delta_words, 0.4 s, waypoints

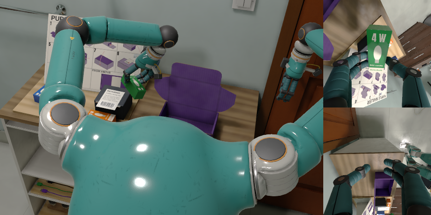R 449 770 1010, -12 99 2, -23 -1 -97, 30, tips 0 -24 145, 12 23 147, -12 23 147. L -73 784 1081, -48 86 17, -77 -32 -55, 33, tips 0 25 145, 12 -25 146, -12 -25 146. Base. Camera 995, 2 64 76, 100 -4 0

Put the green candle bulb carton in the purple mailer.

R down 1 tipaway 0 close 1t500500500i500500500m500501500 L right 124 down 46 near 19 tipnear 6 cw 27 tipleft 5 close 15t500492498i500506499m500506499 B500500500
